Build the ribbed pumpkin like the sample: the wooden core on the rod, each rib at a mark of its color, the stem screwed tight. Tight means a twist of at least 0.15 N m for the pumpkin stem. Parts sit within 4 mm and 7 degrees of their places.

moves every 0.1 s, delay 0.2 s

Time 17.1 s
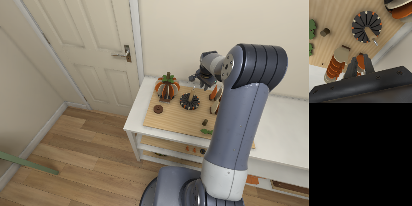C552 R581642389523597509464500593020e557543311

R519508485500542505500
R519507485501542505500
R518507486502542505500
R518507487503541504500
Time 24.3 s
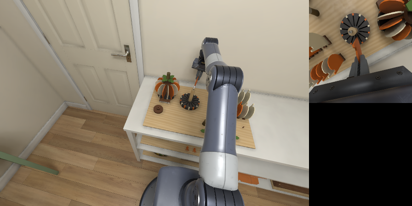C552 R573645416499600500408500539003e560573334

R494512499501492500500
R498509497501496500500
R500504497500499500500
hold
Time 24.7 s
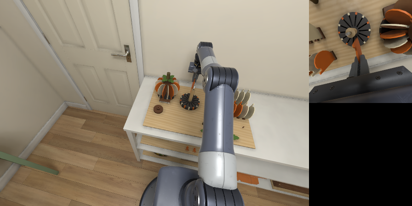C552 R570651416500600500403500524003e559574334

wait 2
R501500499
R503501498499500499500
R504503497
R502504497499500500500
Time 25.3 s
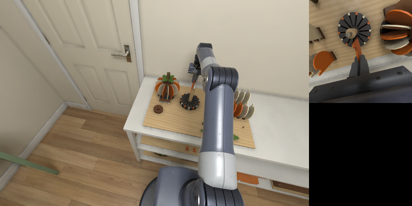C552 R570652416500600499403500524003e559575335

R501504498
R500504499
R500504499
R500505499
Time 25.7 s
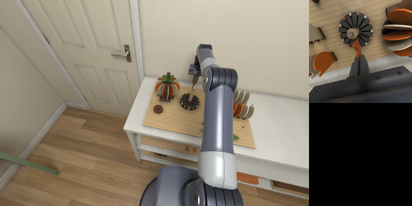C552 R571653416500600498403501524003e559576335

R500505499
R500505499
R501504499
R501504499
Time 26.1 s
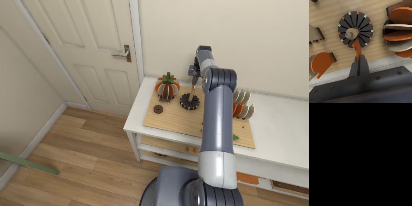C552 R570656416500600498403501524003e559577336

R501504499
R500504499
R500504499
R500504499
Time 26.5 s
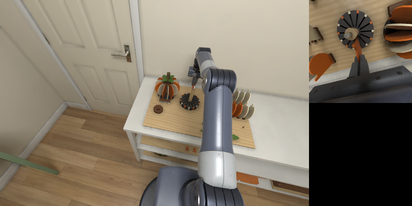C552 R571658416500600498403501524003e559578336

R500504499
R500503499
R500502499
R500502499
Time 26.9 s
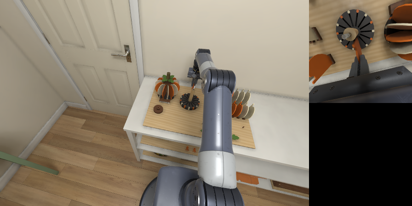C552 R571660416500600498403501524003e559579336

R500502498
R500502498
hold
R501502499
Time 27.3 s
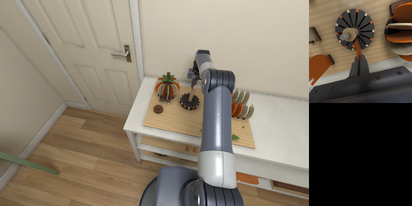C552 R570661416500600498403501524003e559579336

hold
hold
hold
R500501499500500500512
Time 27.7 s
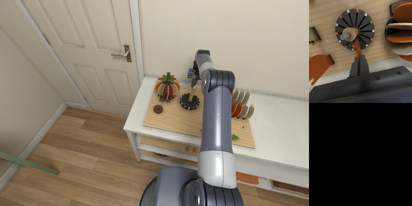C552 R571661416500600498403501524003e559579337

R500500499
hold
R500497499
R501492499
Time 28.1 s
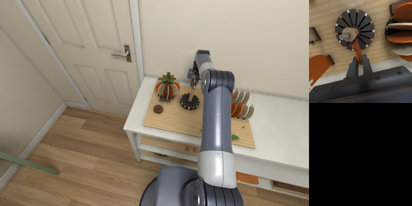C552 R571662416500600498403501524015e559579337

R501485500
R502473500
R504466497501500500505
R511470488
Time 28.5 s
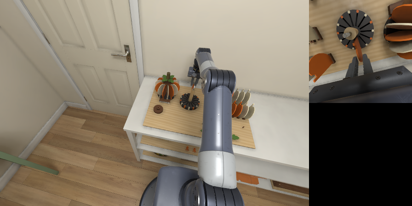C552 R571656416500600498403501524015e559577336

R518483476
R526496464
R532504453
R534508449500499500500
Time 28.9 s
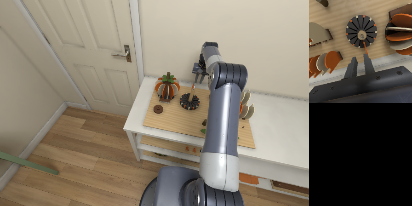C552 R578648407500600499403500524020e563564328

R535508448
R532507451500499500500
R528507457
R522506465
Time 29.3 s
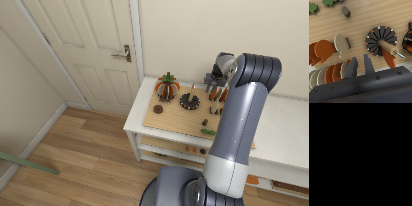C552 R592651386500600499403500523020e569551316

R516504474500500499500
R511502482
R507501489500500500500
R504500495
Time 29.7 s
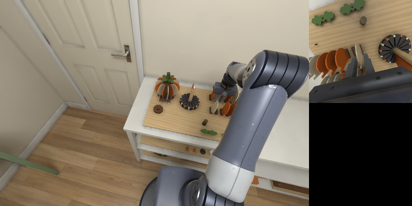C552 R600654374500600500403500523020e572547311

hold
hold
hold
R499505499
R499512500501499500500
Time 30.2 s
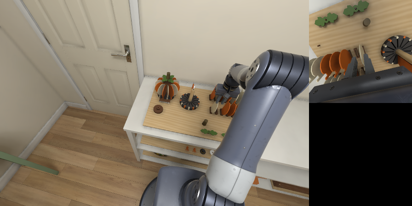C552 R601654373500600500403500523020e573547310

R498519501
R497522501
R497518500
R498510500500500500480
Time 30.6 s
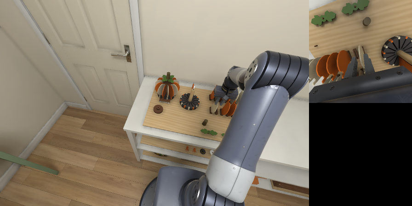C552 R600660374500600500402500522020e574550313

R499504500
R500501500
R500500499
hold
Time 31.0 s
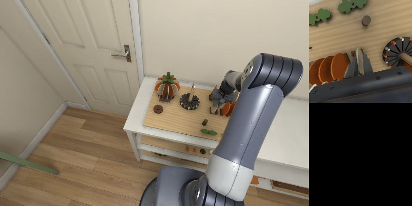C552 R600664374500600500402500522006e574551315

hold
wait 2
R500499499
R500493499
R500486499
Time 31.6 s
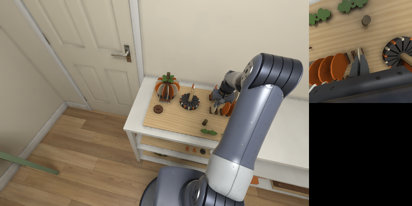C552 R600664374500600500402500522003e574551314

R500478499
R500473499
R499470499
R496469498500502500500
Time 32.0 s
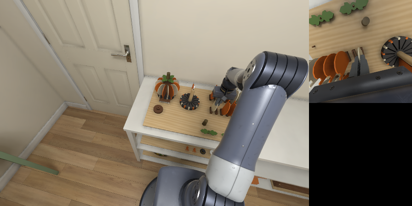C552 R600656374500600500402500522003e573548311

R487466500500506500500
R477464503500511500500
R463473507500517500500
R452484511500523501500
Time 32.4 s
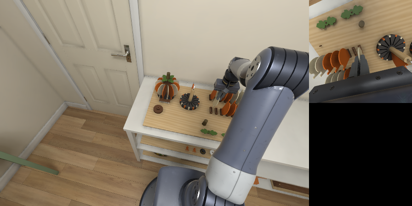C552 R592640375501600500406500534003e568541306

R444491515500527501500
R442494516500528501500
R439495516500529501500
R440495516500529501500
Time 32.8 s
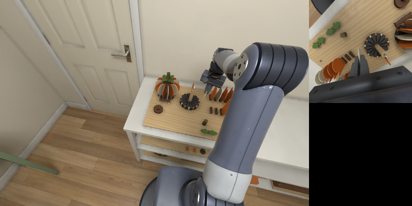C552 R571637381501600500423500564003e557540307

R441494516500529501500
R443495517501530501500
R454496519501533501500
R470498521500535501500
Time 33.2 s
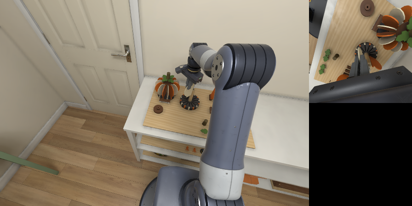C552 R546635388501600500457500590003e547542311

R491501525500537501500
R508503529500540500500
R522504530500541500500
R527505530501541500500
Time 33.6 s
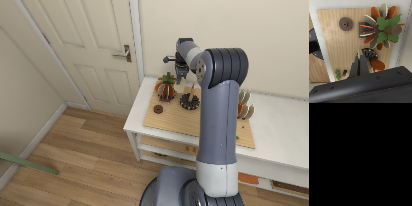C552 R540635399501600499511501599003e544551319

R529508527501542500500
R528510523501541500500
R526512517501539500500
R524513512500537500500
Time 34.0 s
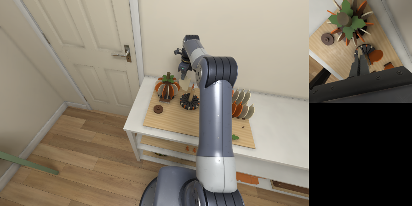C552 R551639411500600499567500575003e549563329

R521513508500533501500
R518513505501528500500
R515514502501521500500
R510513499500514500500
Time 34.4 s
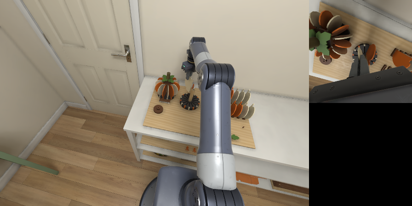C552 R560645416500600499594500533003e554571333

R506512498500508500500
R502508498
R501504498
hold
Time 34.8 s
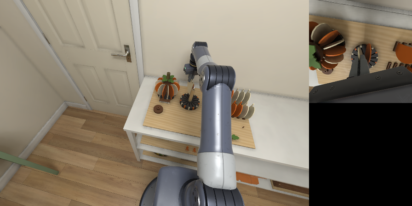C552 R563650416500600499598500520003e555572334

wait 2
R500500499
R500503499499500500500
R501505499
R501505499
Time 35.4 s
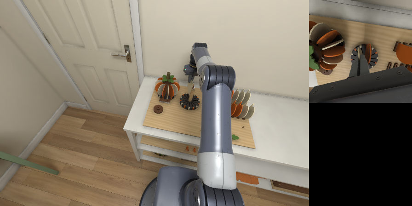C552 R563651416500600499598500520003e555573334

R501504499
R500505499
R500505499
R500505498
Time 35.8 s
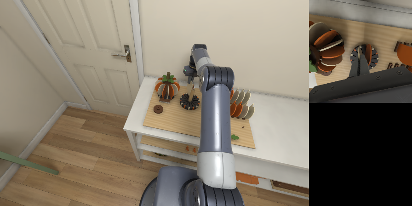C552 R563653416500600499598500520003e555575335

R500504498
R501504499
R501505499
R501505499
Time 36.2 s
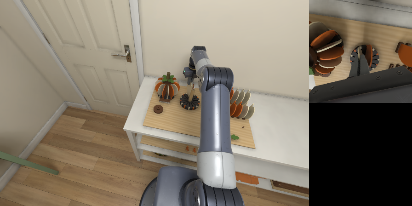C552 R563656416500600498598500520003e555575335

R500505499
R500504499
R500505499
R500505499
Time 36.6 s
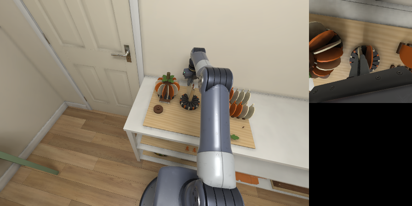C552 R563659416500600499598500520003e556576336

R500504499
R500503499
R501502499
R501502499
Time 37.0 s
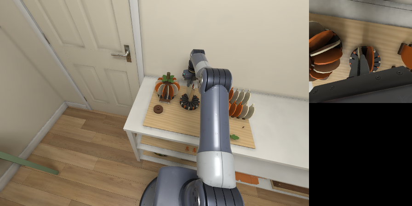C552 R563661416500600498598500520003e555577336

hold
hold
R500501498500500500512
hold
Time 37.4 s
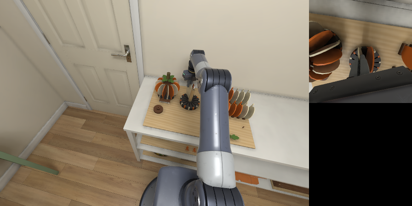C552 R563661416500600498598500520003e556578336

R500500498
R501497499
R501491500
R500485501501500500505
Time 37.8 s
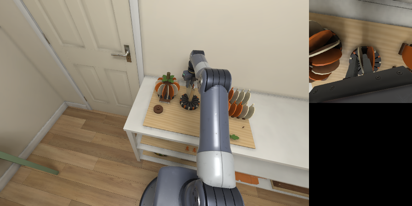C552 R563661416500600498598500520015e556577336

R500477501501499500500
R502473500500497500500
R506480499500489500500
R511490497500481500500
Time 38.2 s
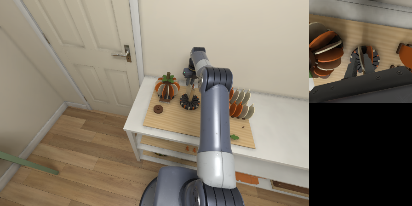C552 R563654416500600499598500521020e556575335

R517496493500471500500
R522498491500464500500
R524498491500460499500
R524498491500458499500
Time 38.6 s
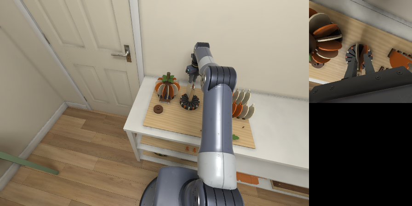C552 R569650415500600499585500553020e559572333

R525498491500457500500
R525498491500458500500
R525498491500457500500
R524498491500457500500
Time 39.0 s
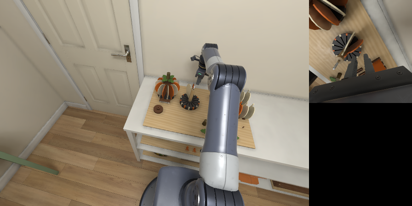C552 R579650411501600499538500592020e564570331

R524498491500457500500
R524498490500457500500
R524499490500457500500
R524499491500458500500
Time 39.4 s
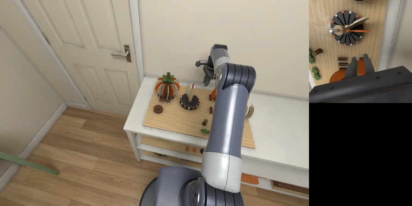C552 R591649407500600500468500595020e569568329

R524498491500458499500
R523498491500460499500
R520498492500464500500
R517500493500469500500
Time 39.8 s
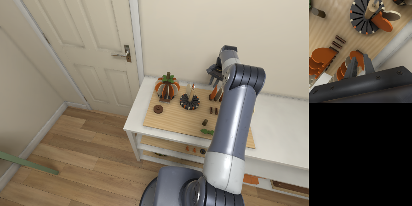C552 R600649404500600500424500565020e574567327

R513505494500476500500
R510509495500483499500
R505510497500491499500
R501509499500496500500
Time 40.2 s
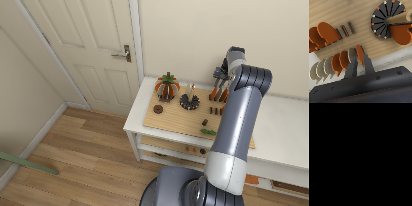C552 R607651402500600500403500526020e577568327

hold
R500501499
hold
hold
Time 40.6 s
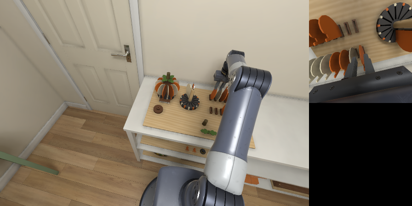C552 R607654402500600500402500522020e577570327

R500505500
R500512501
R499519502
R497522503
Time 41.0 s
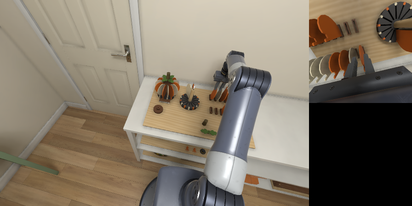C552 R607657402500600500402500522020e578571328

R497518502
R498510500500500500480
R499504499
hold
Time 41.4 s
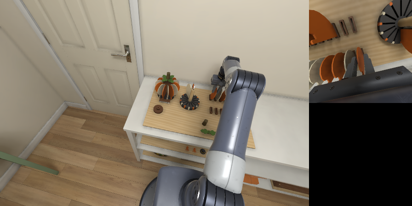C552 R606664403500600500402500522013e578575330

R500500499
hold
hold
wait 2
R500499499
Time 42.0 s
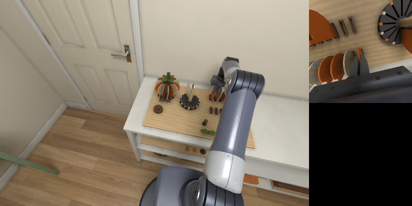C552 R606664403500600500402500522003e578575330

R500493499
R500485499
R500478499
R500476499
R499479496
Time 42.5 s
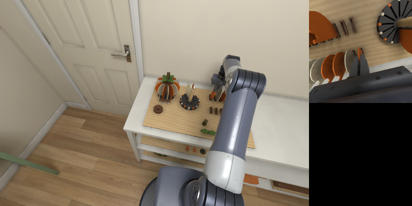C552 R606659403500600500402500522003e577573329

R498481492
R494477482500501500500
R488469475500502500500
R475467471500506500500
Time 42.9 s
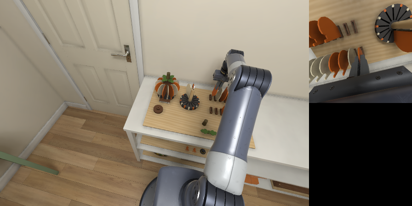C552 R605650399500600500403500523003e576565325

R461471472500510500500
R448480477500514500500
R439488482499517500500
R436493486499519501500
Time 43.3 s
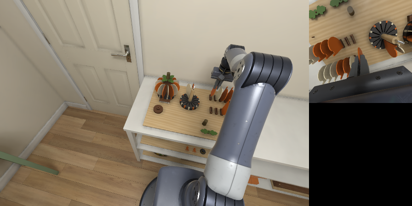C552 R590638389501600501407500536003e566548314

R438494487500519501500
R436494486500519501500
R438494487500519501500
R444495492500522501500
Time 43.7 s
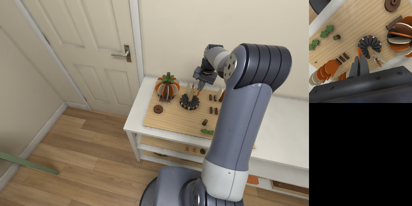C552 R562636383501600500420501560003e554540308

R453496500500526501500
R470499513500531501500
R487502525500536501500
R500504535500540501500
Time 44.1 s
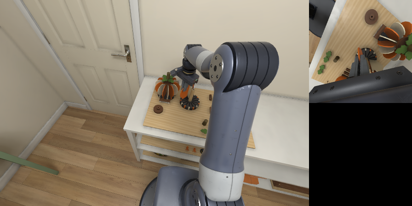C552 R542635385500600499455501589003e546540308

R508505539501542501500
R513508538501543500500
R515510535500543500500
R516512528500541500500
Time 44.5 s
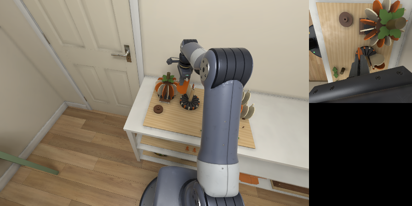C552 R544637399500600499508501600003e546551320

R518513523501539500500
R517513518501535500500
R515513514501530500500
R512514508501522500500
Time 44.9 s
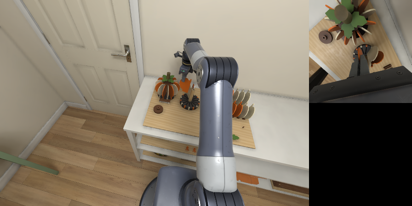C552 R551643410500600499561501579003e549563329

R509515504500516500500
R506512501500509500500
R503509499
R501504498
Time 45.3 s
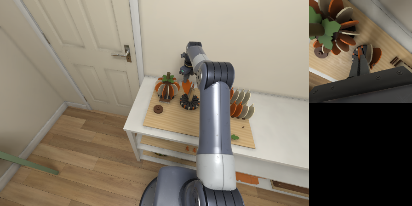C552 R555649413500600499579501561003e551568332

hold
R501499499
hold
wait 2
R501500498500501500500
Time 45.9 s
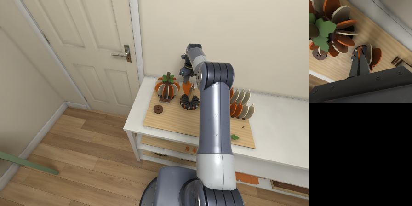C552 R555651413500600500579500561003e551568332

R503501498
R504502498
R503504498
R501504498
R500504499
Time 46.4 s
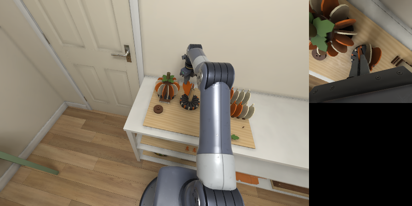C552 R556652413500600500580500560003e552568332

R500505499
R501505499
R501504498
R501504499
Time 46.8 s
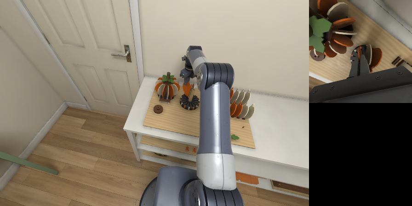C552 R556654413500600499580500560003e552569333

R500504499
R500504499
R500504499
R501505499
